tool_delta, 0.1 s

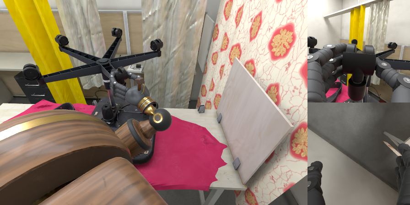R 534 265 -100, 0 100 0, -67 0 74, 126, tips 0 -75 145, 23 74 147, 0 74 147, -23 74 147. L -128 321 533, -65 -28 71, 74 0 67, 40, tips 0 29 144, 23 -28 146, 0 -28 147, -23 -29 146. Camera 814, 0 65 76, 100 0 0

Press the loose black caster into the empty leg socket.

R499501500 L500500501501499500486t500468487i500519494m500518495r500518495
